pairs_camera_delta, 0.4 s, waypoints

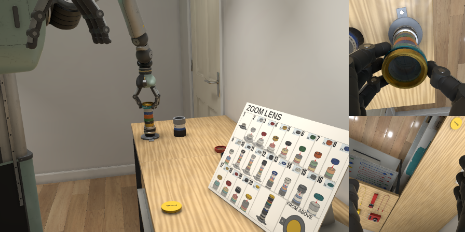R -214 -158 736, 4 97 24, 77 -19 61, 126, tips 0 -75 145, 23 74 147, 0 74 147, -23 74 147. L -126 -51 1693, 4 97 23, -100 3 7, 50, tips 0 31 144, 23 -28 146, 0 -36 147, -23 -25 145. Base. Camera 1363, -5 -97 -24

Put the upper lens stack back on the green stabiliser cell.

R: position x=+0 y=+0 z=+0 rotation rx=+0.0 ry=+0.0 rz=-0.1 | L: position x=+0 y=+1 z=+1 rotation rx=+0.1 ry=+0.0 rz=+0.5 grip=+3 thumb thumb_x=+0 thumb_y=+1 thumb_z=+0 index index_x=+0 index_y=-1 index_z=+0 middle middle_x=+0 middle_y=-1 middle_z=+0 ring ring_x=+0 ring_y=-2 ring_z=+0 | base forward=+0 left=+0 turn_left=+0.0
